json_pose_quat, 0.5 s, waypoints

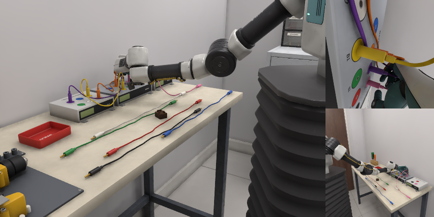R 560 -622 74, -22 -84 -49, 96 -27 2, 10, tips 18 29 107, 18 65 108, 6 43 74, -10 39 65, -22 39 58. Base. Camera 364 706 390, 4 -94 -33, -100 -4 -1
{"arm": {"position": [0.560, -0.622, 0.074], "rotation": [0.312, 0.690, 0.519, -0.397], "gripper": 0.010, "thumb": [0.018, 0.029, 0.107], "index": [0.018, 0.065, 0.108], "middle": [0.006, 0.043, 0.074], "ring": [-0.010, 0.039, 0.065], "little": [-0.022, 0.039, 0.058]}, "base": [0.000, 0.000, 0.000]}

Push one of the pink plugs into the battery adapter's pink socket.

{"arm": {"position": [0.547, -0.612, 0.098], "rotation": [0.305, 0.698, 0.519, -0.389], "thumb": [0.017, 0.029, 0.107], "index": [0.018, 0.064, 0.108], "ring": [-0.010, 0.040, 0.066], "little": [-0.022, 0.039, 0.059]}}
